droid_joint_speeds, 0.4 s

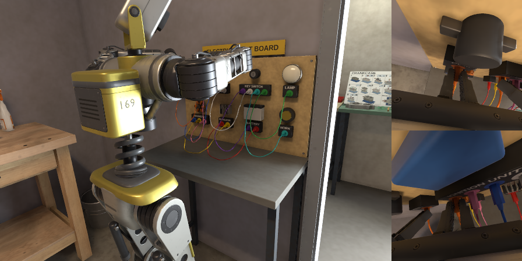R joints 96 -6 -92 61 -109 53 -97, 595 171 298, 56 42 -71, 2 -86 -50, 13. L joints 112 53 -109 93 -97 59 -134, 592 277 299, 57 -6 -82, 2 -100 8, 13. Torso joints 475. Base. Camera -417 -601 461, 73 62 -29, 63 -77 -5

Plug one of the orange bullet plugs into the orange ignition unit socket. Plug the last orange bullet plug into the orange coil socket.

[0.00, -0.01, 0.01, -0.02, 0.02, 0.00, -0.02, 0.75, -0.01, -0.01, 0.00, -0.02, 0.01, 0.00, -0.01, 0.75, 0.000, -0.002, 0.000, 0.001]
